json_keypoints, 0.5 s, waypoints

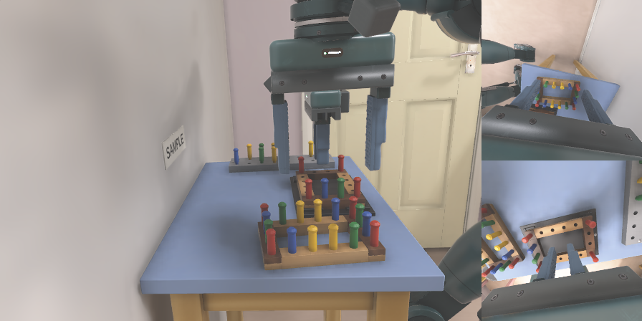R 368 -93 818, 0 0 -100, 0 -100 0, 22. L 399 168 891, 0 0 -100, 100 0 0, 80. Base. Camera 456 524 1001, 9 -95 -29, -99 -7 -7
{"right": {"points": [367.9, -93.6, 937.9, 368.0, -72.2, 818.0, 368.0, -114.3, 817.9]}, "left": {"points": [398.8, 167.6, 1010.7, 448.7, 168.1, 890.6, 348.6, 168.1, 890.7]}, "base": [0.0, 0.0, 0.000]}

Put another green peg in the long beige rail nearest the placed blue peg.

{"right": {"points": [421.9, -261.6, 936.1, 421.9, -240.5, 816.1, 421.9, -282.6, 816.1]}, "left": {"points": [399.3, 167.4, 1010.7, 449.0, 168.0, 890.5, 348.9, 168.0, 890.8]}}
